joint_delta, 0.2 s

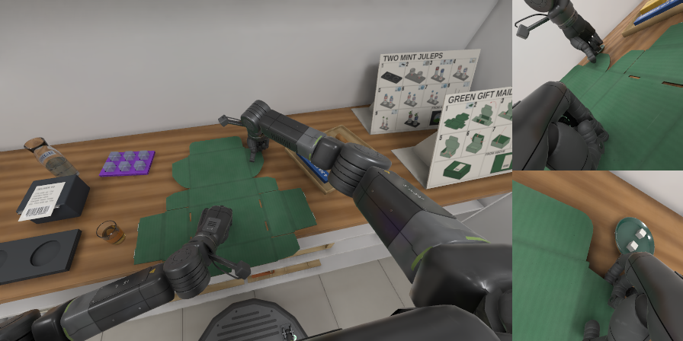R joints 67 14 -68 53 45 -75 56, 622 -122 809, -26 9 -96, 91 -29 -28, 26, tips 17 19 106, 16 76 108, 6 44 74, -10 40 66, -21 39 59. L joints 30 32 -75 124 -17 -67 65, 370 2 813, 35 -16 -92, -85 37 -39, 0, tips 21 -44 80, 18 -46 124, 6 -44 75, -10 -40 66, -22 -39 60. Torso joints 298. Base. Head -12 48. Camera 86 -16 1384, 63 -14 -77, -21 -98 1

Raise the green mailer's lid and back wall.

R500500500501500500500501t500500500i500499500m501500500r500500500l501500500 L498499497491500503500500t500500501i500498500m500500500r500500500l500500500 B500500500
